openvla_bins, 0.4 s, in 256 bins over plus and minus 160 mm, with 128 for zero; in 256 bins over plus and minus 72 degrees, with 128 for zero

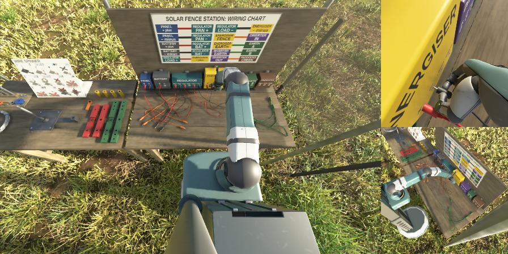R 178 -335 1089, -57 -8 82, 78 25 57, 1, tips 17 35 106, 18 57 108, 7 45 63. Base. Head 0 64. Camera 896, 0 -44 -90

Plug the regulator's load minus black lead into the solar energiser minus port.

128 126 128 128 128 128 0 128 128 128 128 128 128 128 128 128 128 128 128 128 128
